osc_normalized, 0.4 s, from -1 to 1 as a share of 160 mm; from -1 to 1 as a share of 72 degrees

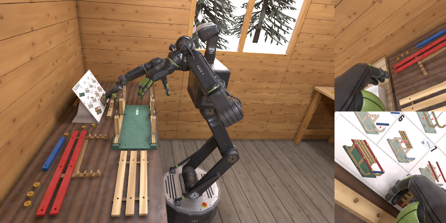R 665 -342 60, 0 0 -100, 100 2 0, 44, tips 15 18 125, 23 76 125, 6 76 126, -10 40 66, -21 39 60. L 360 400 488, 1 0 -100, -99 -17 -1, 96, tips 15 12 123, 21 -106 124, 4 -106 125, -13 -107 122, -28 -104 102. Base. Camera 408 1164 831, -12 -87 -48, -99 10 7

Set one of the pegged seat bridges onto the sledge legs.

[-0.008, 0.008, -0.184, 0.000, 0.000, 0.000, 0.09, 0.000, 0.000, 0.000, 0.000, 0.000, 0.000, 0.000, 0.000, 0.000, 0.000, 0.000, 0.000, 0.000, 0.000, 0.000, 0.000, 0.000, 0.000, 0.000, 0.000, 0.000, -1.00, 0.000, 0.000, 0.000, 0.000, 0.000, 0.000, 0.000, 0.000, 0.000, 0.000, 0.000, 0.000, 0.000, 0.000, 0.000, 0.000, 0.000, 0.000]
